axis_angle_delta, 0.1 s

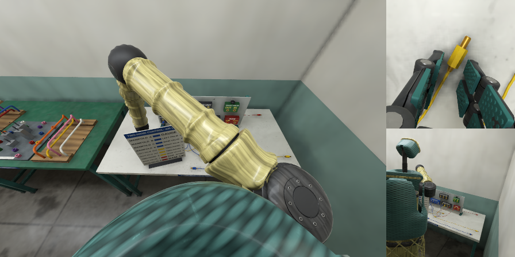R 764 -62 21, 4 6 -100, 87 -50 1, 30. Base. Head -34 49. Camera 115 -44 872, 54 -36 -76, -56 -83 0

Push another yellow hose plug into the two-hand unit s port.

position: 0.0 0.0 0.1; rotation: 0.07 -1.00 -0.05 0.1; gripper: 0.0
base: 0.0 0.0 0.0
head: 0.1 0.0
